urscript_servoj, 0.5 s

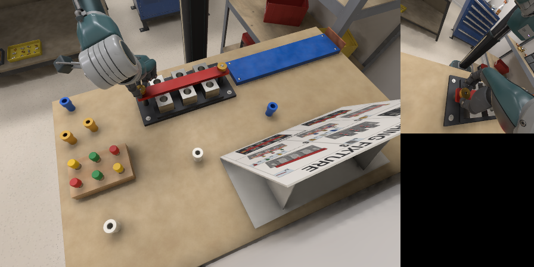R joints 88 49 -101 52 113 -112 -152, 513 -391 932, 0 -1 -100, -92 40 0, 22, tips 15 29 124, 24 66 125, 7 66 125, -10 43 56, -22 42 51. Torso joints 702. Base. Camera 920 -376 1386, -43 17 -89, 37 93 0
servoj([1.5329, 0.8591, -1.7659, 0.9158, 1.9728, -1.9552, -2.6501])
rq_move(195)
set_thumb([0.015, 0.029, 0.124])
set_index([0.024, 0.066, 0.125])
set_middle([0.007, 0.066, 0.125])
set_ring([-0.010, 0.043, 0.056])
set_little([-0.022, 0.042, 0.051])
set_torso([0.702])
set_base([0.000, 0.000, 0.0000])

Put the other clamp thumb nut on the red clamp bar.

servoj([1.4985, 1.1243, -1.6999, 1.1114, 2.2657, -1.4932, -1.7896])
rq_move(236)
set_thumb([0.016, 0.043, 0.119])
set_index([0.023, 0.060, 0.123])
set_middle([0.006, 0.059, 0.122])
set_ring([-0.011, 0.043, 0.056])
set_little([-0.021, 0.041, 0.052])
set_torso([0.703])
set_base([0.000, 0.000, 0.0002])
